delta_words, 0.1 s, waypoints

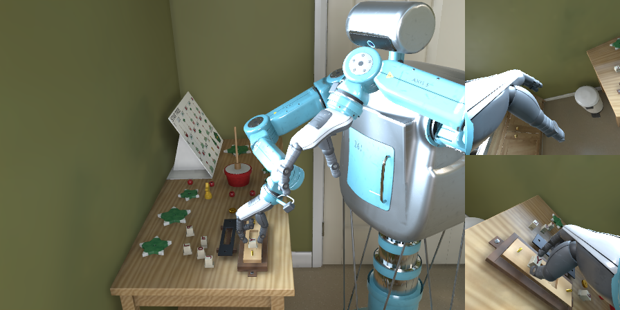R 7 677 994, -2 100 1, -100 -2 8, 17, tips 15 22 124, 15 63 126, 6 45 63. L 126 355 709, 0 100 0, 92 0 40, 96, tips 15 12 123, 21 -106 124, 4 -106 125. Base. Camera 729, -3 38 92, 100 7 0

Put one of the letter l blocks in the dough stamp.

R left 1 up 17 tipaway 0 open 21t500486500i500518500m500499505 L cw 1 B500500500
